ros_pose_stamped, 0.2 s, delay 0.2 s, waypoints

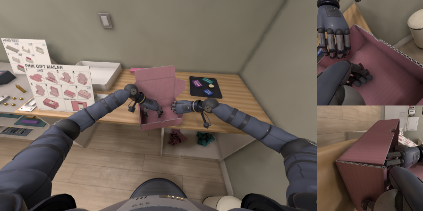R 566 -123 848, 72 12 -68, -21 98 -6, 3, tips 18 39 123, 24 57 124, 5 57 124, -12 56 121, -27 56 109. L 529 36 820, 1 0 -100, 4 100 0, 65, tips 16 -7 125, 21 -87 125, 4 -87 125, -12 -88 122, -27 -90 109. Base. Head 0 49. Camera 129 0 1373, 66 0 -75, 0 -100 0
right_pose: {position: {x: 0.5664, y: -0.1232, z: 0.8483}, orientation: {x: -0.110, y: 0.910, z: 0.016, w: 0.399}}
right_gripper: {position: 0.0031}
right_thumb: {thumb_x: 0.0182, thumb_y: 0.0392, thumb_z: 0.1231}
right_index: {index_x: 0.0240, index_y: 0.0574, index_z: 0.1242}
right_middle: {middle_x: 0.0051, middle_y: 0.0571, middle_z: 0.1237}
right_ring: {ring_x: -0.0125, ring_y: 0.0565, ring_z: 0.1215}
right_little: {little_x: -0.0274, little_y: 0.0562, little_z: 0.1089}
left_pose: {position: {x: 0.5286, y: 0.0363, z: 0.8202}, orientation: {x: 0.021, y: 1.000, z: -0.001, w: 0.007}}
left_gripper: {position: 0.0653}
left_thumb: {thumb_x: 0.0157, thumb_y: -0.0068, thumb_z: 0.1247}
left_index: {index_x: 0.0209, index_y: -0.0870, index_z: 0.1253}
left_middle: {middle_x: 0.0037, middle_y: -0.0871, middle_z: 0.1252}
left_ring: {ring_x: -0.0124, ring_y: -0.0879, ring_z: 0.1218}
left_little: {little_x: -0.0273, little_y: -0.0896, little_z: 0.1091}
base: {forward: 0.0000, left: 0.0000, turn_left: 0.000}
head: {pan: -0.001, tilt: 0.849}

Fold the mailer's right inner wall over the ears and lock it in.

right_pose: {position: {x: 0.5644, y: -0.1252, z: 0.8383}, orientation: {x: -0.106, y: 0.914, z: 0.016, w: 0.392}}
right_gripper: {position: 0.0013}
right_thumb: {thumb_x: 0.0127, thumb_y: 0.0632, thumb_z: 0.1121}
right_index: {index_x: 0.0199, index_y: 0.0435, index_z: 0.1187}
right_middle: {middle_x: 0.0050, middle_y: 0.0499, middle_z: 0.1207}
right_ring: {ring_x: -0.0116, ring_y: 0.0518, ring_z: 0.1199}
right_little: {little_x: -0.0273, little_y: 0.0568, little_z: 0.1089}
left_pose: {position: {x: 0.5536, y: 0.0312, z: 0.8252}, orientation: {x: -0.065, y: 0.990, z: 0.012, w: 0.128}}
left_gripper: {position: 0.0666}
left_thumb: {thumb_x: 0.0150, thumb_y: -0.0061, thumb_z: 0.1246}
left_index: {index_x: 0.0210, index_y: -0.0869, index_z: 0.1259}
left_middle: {middle_x: 0.0042, middle_y: -0.0873, middle_z: 0.1256}
left_ring: {ring_x: -0.0125, ring_y: -0.0878, ring_z: 0.1218}
left_little: {little_x: -0.0276, little_y: -0.0905, little_z: 0.1088}
